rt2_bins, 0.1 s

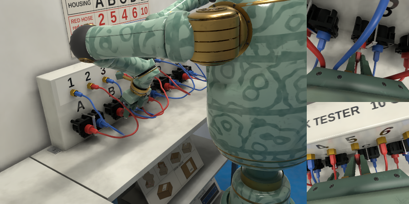R 550 -98 208, 49 0 -87, 0 -100 0, 15. L 494 52 82, 50 0 -87, 0 -100 0, 15. Base. Camera -207 780 554, 57 -72 -40, -80 -60 -6

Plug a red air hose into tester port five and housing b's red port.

0 131 128 128 128 128 128 254 132 128 128 128 128 128 254 128 128 128
